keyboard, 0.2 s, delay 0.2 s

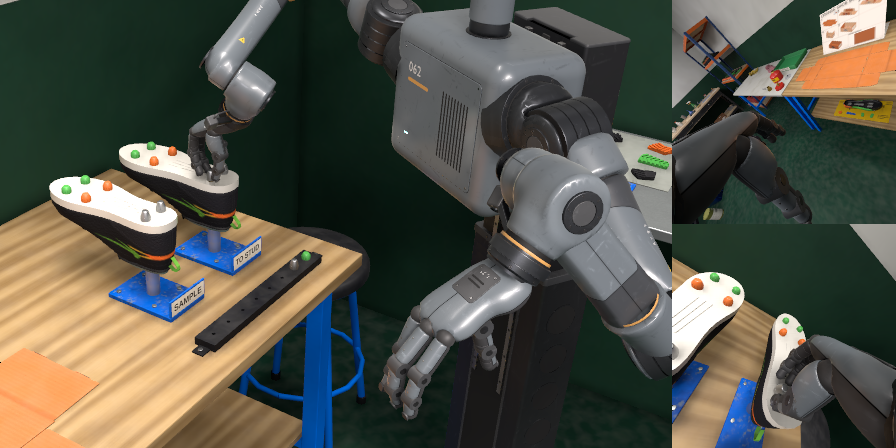R -205 777 1567, 0 100 0, -70 0 71, 22, tips 17 27 123, 25 66 125, 6 66 125, -13 40 67. L 141 596 751, 0 100 0, 89 0 45, 96, tips 17 13 122, 29 -106 123, 6 -107 125, -18 -107 121. Base. Camera 978, 2 49 87, 100 -5 0

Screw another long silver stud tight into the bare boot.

R> f1 q12 x13 thumb 0 2 1 index 0 -3 0 middle 0 -3 0
